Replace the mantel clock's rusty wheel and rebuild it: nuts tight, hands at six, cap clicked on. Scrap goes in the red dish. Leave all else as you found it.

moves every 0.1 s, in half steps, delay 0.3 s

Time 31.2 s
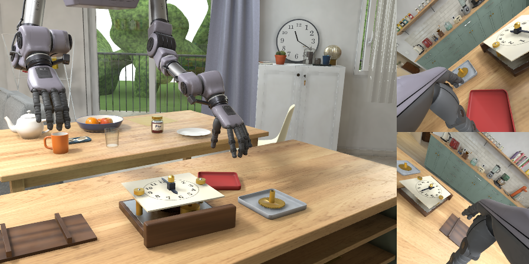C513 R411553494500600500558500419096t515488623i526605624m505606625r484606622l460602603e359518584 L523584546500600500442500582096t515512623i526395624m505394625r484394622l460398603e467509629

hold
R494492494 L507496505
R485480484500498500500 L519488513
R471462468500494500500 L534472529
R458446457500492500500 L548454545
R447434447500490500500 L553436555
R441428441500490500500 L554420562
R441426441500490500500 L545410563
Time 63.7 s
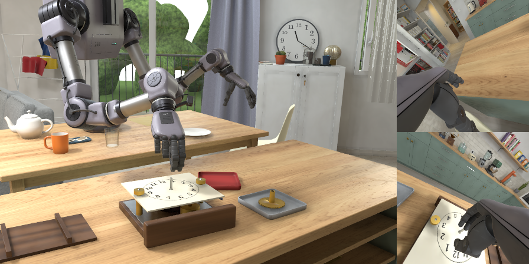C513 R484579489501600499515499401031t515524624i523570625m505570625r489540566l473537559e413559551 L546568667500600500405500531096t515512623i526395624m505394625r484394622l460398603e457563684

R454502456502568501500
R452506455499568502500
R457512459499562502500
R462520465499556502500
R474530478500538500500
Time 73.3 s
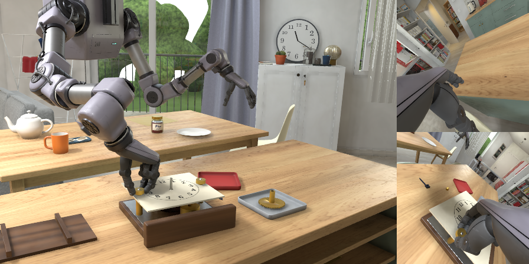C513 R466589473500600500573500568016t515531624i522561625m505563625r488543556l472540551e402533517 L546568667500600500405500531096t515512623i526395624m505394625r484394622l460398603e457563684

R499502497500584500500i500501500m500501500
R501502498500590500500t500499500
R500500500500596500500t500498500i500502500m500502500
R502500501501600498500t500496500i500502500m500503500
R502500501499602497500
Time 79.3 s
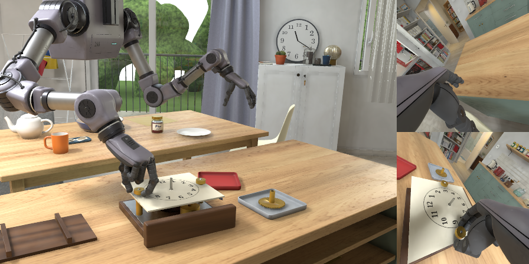C513 R465589472498600501588502453027t515525624i522569625m505567624r488543555l472540551e373541522 L546568667500600500405500531096t515512623i526395624m505394625r484394622l460398603e457563684

R504498501498612499500r500499505l500499505
R504498501498608499500r500499505l500500503
R502498501497608501500r500499504l500500502
R501498498497608501500r500499503
R503498499497608501500l500500501
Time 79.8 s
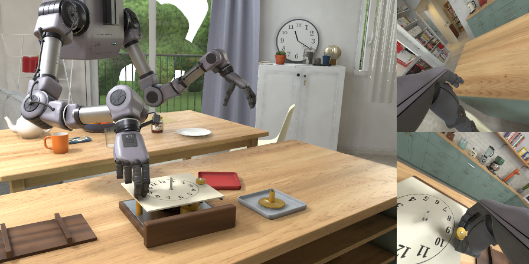C513 R466589472500600501513501401028t515525624i522568625m505568625r489541563l473538558e393556538 L546568667500600500405500531096t515512623i526395624m505394625r484394622l460398603e457563684

R501498498497608501500
R500498500497608501500
R500496500497574501500
R500496500497534501500
hold
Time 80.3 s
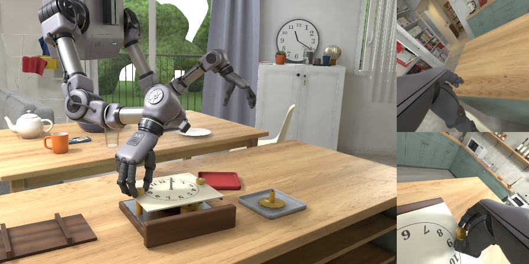C513 R466589472501600501427501431028t515525624i522568625m505568625r489540566l473538559e422549542 L546568667500600500405500531096t515512623i526395624m505394625r484394622l460398603e457563684

hold
R501500498m500499500
R501500498500496500500t500504500i500496500m500496500
R501500498500494500500m500495500
R500500500500488500500t500504500i500495500m500495500
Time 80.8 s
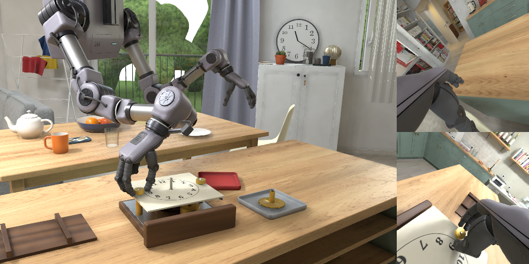C513 R466589472500600500418500443027t515525624i522568625m505568625r489540566l473538559e426546541 L546568667500600500405500531096t515512623i526395624m505394625r484394622l460398603e457563684

R500500500500456500500t500499500i500495500m500495500
R500500500500418500500t500501500i500499500m500499500
R499502502498396499500t501510498i500496499m500496498r500500499l500500499
R501500503498392499500t501519494i499493497m500494496r500500497l500500497
R502500501500392500500t502522492i499489496m500490495
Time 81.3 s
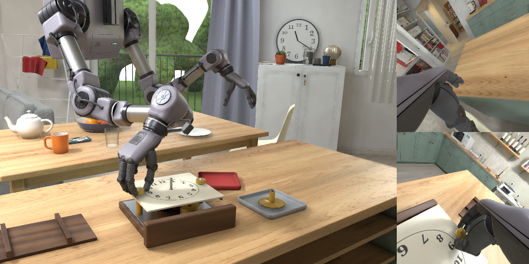C513 R466589472500600501439500421021t515527624i522564626m505562626r489540566l473538559e418552542 L546568667500600500405500531096t515512623i526395624m505394625r484394622l460398603e457563684

R500500500501394498500t501520493i499488496r500500497l500500498
R500498500501394498500i499487496m500489496r500500497l500500498
R500498500501394498500l500500498
R500498500503392499500t502520493r500500497l500500498
R500498500503394499500
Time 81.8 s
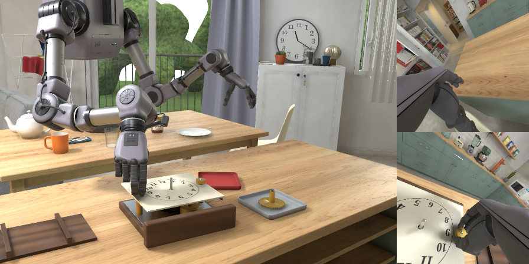C513 R466589472499600500530500404017t515531624i522563625m505562625r489540562l473538556e388555536 L546568667500600500405500531096t515512623i526395624m505394625r484394622l460398603e457563684

R500498500503394499500i499488496r500501497l500501498
R500500500503398499500
R498500499503400499500
R498500499501400498500r500501499l500501498
R498500499500406500500
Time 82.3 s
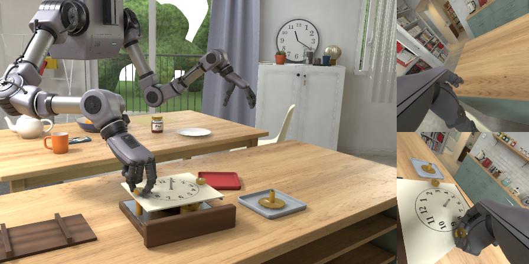C513 R466589472499600500594501467017t515531624i522563625m505562625r488541558l473539553e373539521 L546568667500600500405500531096t515512623i526395624m505394625r484394622l460398603e457563684

R500498500500410500500
R500498500502414501500r500501499
R500498500502420501500
R499498502500448500500
R499498502500478500500
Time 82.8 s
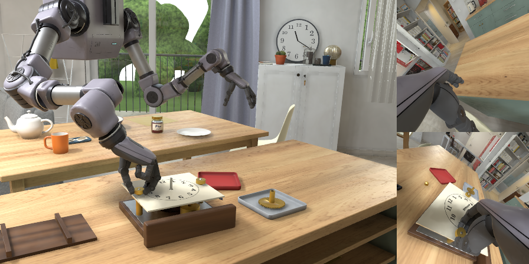C513 R466589472500600500588500547016t516531624i522563625m505561625r488542556l472540551e391535517 L546568667500600500405500531096t515512623i526395624m505394625r484394622l460398603e457563684

R499500502499496502500
hold
hold
R499498502500502500500t502517495i499491498m500492497
R500500500500510500500t501507498i500497499m500497499
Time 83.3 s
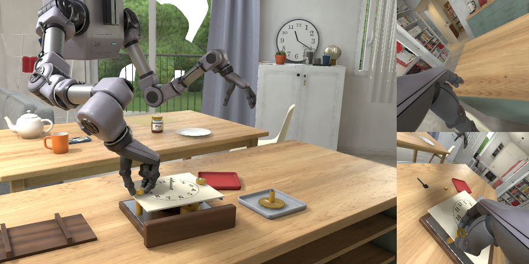C513 R466589472500600500575500567017t515530624i522563625m505561625r488543556l472540551e401533517 L546568667500600500405500531096t515512623i526395624m505394625r484394622l460398603e457563684

R498500499499536502500t500500499i500501500m500501500
R498500499499566502500t500499500
R498500499498584499500i500501500m500501500
R500500500498588499500t501499500
R501500503501596498500t501498500i500502500m500502500
R501500503501602498500t500497500i500503499m500502499
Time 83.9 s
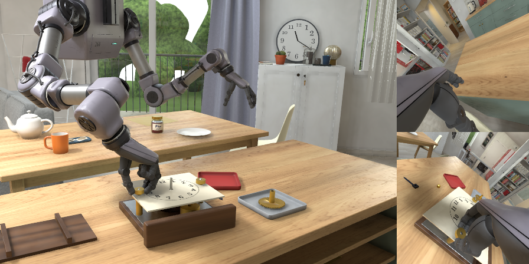C513 R466589472499600500591501541021t514528624i522564625m505563626r488543556l472540551e386535517 L546568667500600500405500531096t515512623i526395624m505394625r484394622l460398603e457563685

R501500503499602497500t500499500m500502499
R504500501499606497500i500501500
R504500501497606497500m500502500r500498504l500499503
R503500499498610499500r500499505l500499504
R503500499497610501500r500499505l500499505
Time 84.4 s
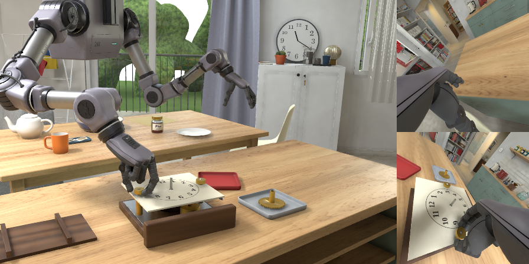C513 R466589473499600501591501458026t515526624i522568625m505566625r488543556l472540551e373541523 L546568667500600500405500531096t515512623i526395624m505394625r484394622l460398603e457563684

R503498499497608501500r500499506l500499505
R502498501497608501500l500499504
R500500500497608501500r500499504l500499503
R500500500499610502500
R502498501499608502500
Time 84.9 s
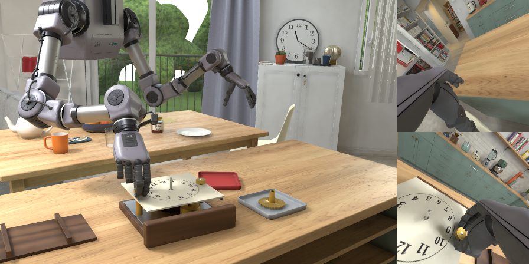C513 R466589472501600501519501402026t515526624i522568625m505568625r489540563l473538557e394556538 L546568667500600500405500531096t515512623i526395624m505394625r484394622l460398603e457563684

R503498499499608502500
R500498500499600504500
R500498500499566504500
R500498500499528502500
hold
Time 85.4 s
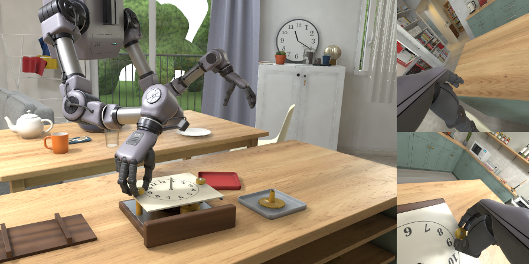C513 R466589472501600501431501428026t515526624i522568625m505568625r489540566l473537559e422549542 L546568667500600500405500531096t515512623i526395624m505394625r484394622l460398603e457563684

hold
R501500498500498500500i500499500m500499500
R501500498500496500500t500503500i500496500m500496500
R500500500500494500500i500496500
R500500500500488500500t500503500i500495500m500496500
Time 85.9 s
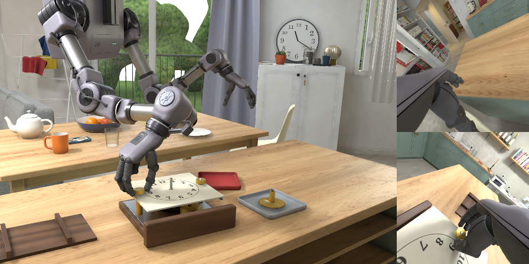C513 R466589472500600500418500443026t515526624i522568625m505568625r489540566l473537559e426546541 L546568667500600500405500531096t515512623i526395624m505394625r484394622l460398603e457563684

R500500500500456500500t500503500i500498500m500496500
R500500500500418500500m500499499
R499502502500398500500t501511497i500495498m500495497r500501498l500500498
R499500502500392500500t501519494i499491497m500491496r500500497
R499500502500392500500t501521493i499490497r500500497l500500497
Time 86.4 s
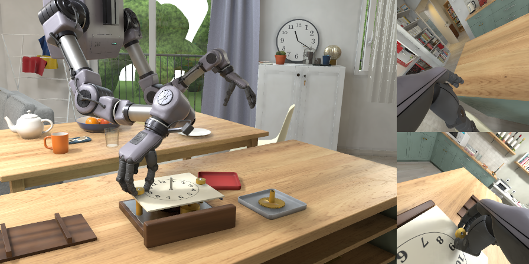C513 R466589472500600500432500427020t515528624i522563625m505564626r489540566l473537559e418552542 L546568667500600500405500531096t515512623i526395624m505394625r484394622l460398603e457563684

R498498499499394497500i499489497m500490497r500500497
R498498499501394498500r500500497l500500498
R498498499501390498500m500490496r500500497l500500498
R498500499501392498500r500500497l500500498
R498500499501394498500
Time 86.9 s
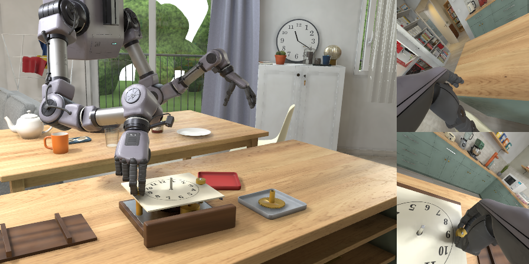C513 R466589472500600500519500402016t516531624i522562625m505563625r489540562l473537556e389555536 L546568667500600500405500531096t515512623i526395624m505394625r484394622l460398603e457563685

R498500499503394499500t500521493r500501497l500501498
R496500499503396499500
R497500497503400499500
R497500497502402501500i499491497r500501499l500501499
R499500496500406500500
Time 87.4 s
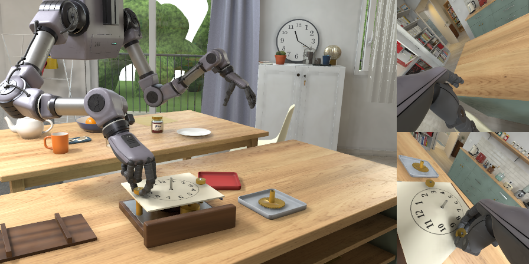C513 R466589473499600500591501458016t516530624i522561625m505562625r488541557l473538553e373539521 L546568667500600500405500531096t515512623i526395624m505394625r484394622l460398603e457563684

R499500496501410498500
R499498496503412499500r500501499l500501499
R501498496502420501500
R503498499502446501500
hold
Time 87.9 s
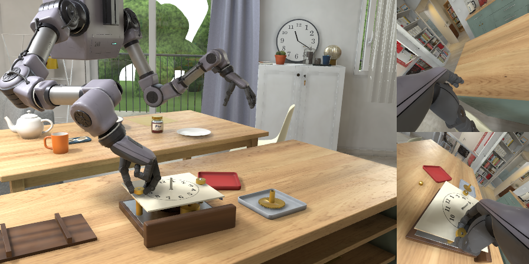C513 R466589473500600499592500539016t516531624i522562625m505562625r488542556l472539552e389535517 L546568667500600500405500531096t515512623i526395624m505394625r484394622l460398603e457563684

hold
hold
R503500499500502500500t500516494i499492497m500492497
R503500499500510500500t500506498i500497499m500497499
R501500498500538500500t500499500i500501500m500501500
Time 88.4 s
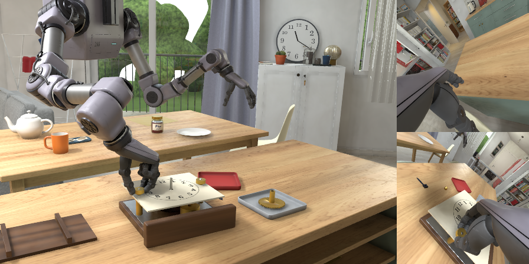C513 R465589473500600500575500566016t516531624i522562625m505563625r488543555l472540551e400533517 L546568667500600500405500531096t515512623i526395624m505394625r484394622l460398603e457563684

R501500496500566500500
R501500498502582501500i500501500m500501500
R501500498502590501500t500499500i500501500m500501500
R500498500501594498500t500498500i500502500m500502500
R502500501499600497500t500497500i500502500m500503500
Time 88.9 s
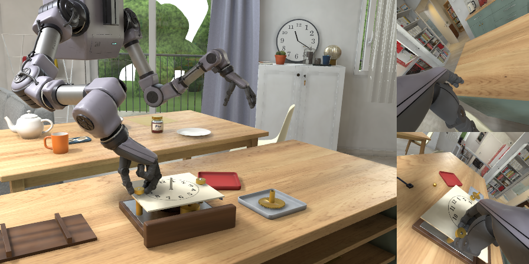C513 R466589472499600499595501532021t516529624i522564625m505565625r488543555l472540551e385535517 L546568667500600500405500531096t515512623i526395624m505394625r484394622l460398603e457563684

R501500503499606497500m500502500
R504500501501606498500t500499500
R504500499499608497500i500501500r500498505l500499504
R503500499498608499500r500499505l501498505
R501500498500610500500i500501500m500501500r500499505l501498506
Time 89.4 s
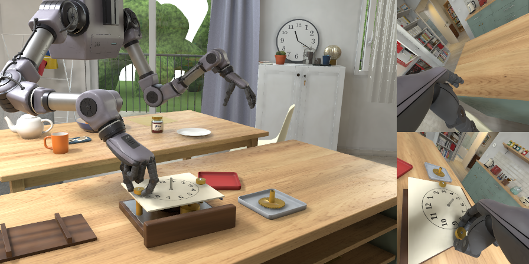C513 R466589473499600501586501448026t516526624i522567625m505567625r488543555l472540551e373542523 L546568667500600500405500531096t515512623i526395624m505394625r484394622l460398603e457563684

R501500498499608502500r500499506l500499504
R501500498499608502500l500500503
R502502501499610502500r500499504l500500502
R502502501499610502500
R500500500499608502500
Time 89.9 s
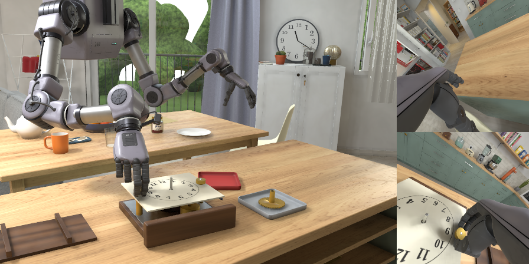C513 R466589472501600501509500400027t516526624i522568625m505568625r489540564l473538558e394556538 L546568667500600500405500531096t515512623i526395624m505394625r484394622l460398603e457563684

R500498500501608503500
R500498500501602503500
R502498501501566504500
R499498502499528504500
hold
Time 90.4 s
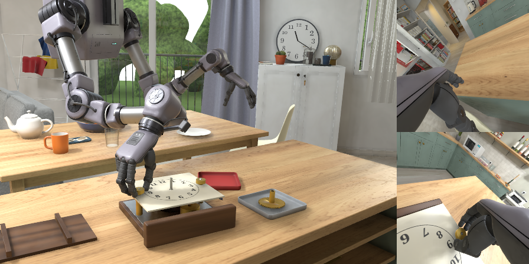C513 R466589472501600500425501433027t516526624i522568625m505568625r489540566l473538559e422549542 L546568667500600500405500531096t515512623i526395624m505394625r484394622l460398603e457563684

hold
R503500499502498501500t499501500i500498500m500499500
R503500499503496499500t499504500i499494500m500495500
R500500500501496498500
R497500501500490500500t500504500i499494500m500495500
